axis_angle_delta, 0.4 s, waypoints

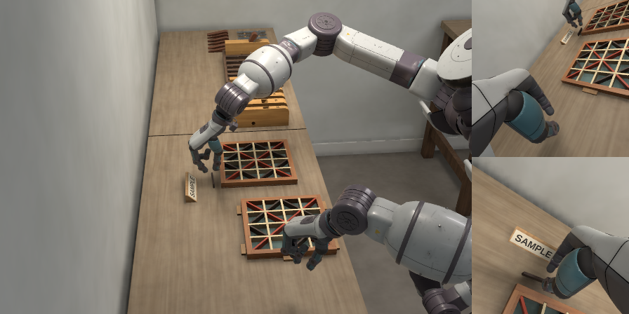R 898 -159 53, -17 -1 -99, 98 -7 -16, 4, tips 22 41 154, 24 75 155, 8 54 93. L 681 380 135, 0 0 -100, -81 59 0, 5, tips 22 -40 153, 24 -76 155, 9 -55 93. Base. Camera 898 1373 1109, -5 -83 -55, -100 7 -2

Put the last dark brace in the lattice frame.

right position: 0.0 1.6 -1.8; rotation: -0.43 0.12 0.89 0.1; gripper: 0.4; thumb: 0.0 0.0 0.0; index: 0.0 0.0 0.0; middle: 0.0 0.0 0.0
left position: 0.0 0.0 0.0; gripper: 0.5; thumb: 0.0 0.1 0.1; index: 0.0 0.0 0.0; middle: -0.1 0.0 0.0
base: 0.0 0.0 0.0
